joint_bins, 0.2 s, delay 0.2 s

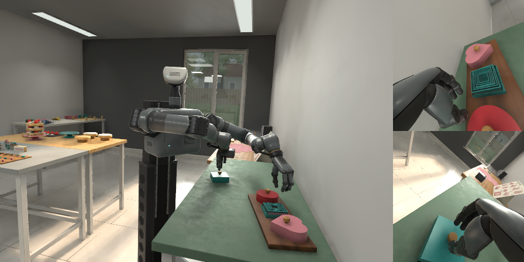R joints 98 -7 -86 104 93 -39 -10, 113 303 84, -1 -1 -100, -71 70 0, 33, tips 16 22 123, 26 71 125, 6 71 125, -13 40 67. L joints 20 71 -28 123 50 -62 36, 559 260 111, 1 1 -100, -97 26 -1, 32, tips 17 -22 123, 26 -71 124, 6 -71 125, -13 -40 66. Torso joints 667. Base. Camera 1103 -687 481, -77 62 -13, 62 78 5

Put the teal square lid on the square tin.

128 128 128 129 128 128 128 89 128 128 128 128 128 128 128 128 128 128 128 128 128 128 128 128 128 128 128 86 128 128 128 128 128 128 128 128 128 128 128 128 128 128 128 128
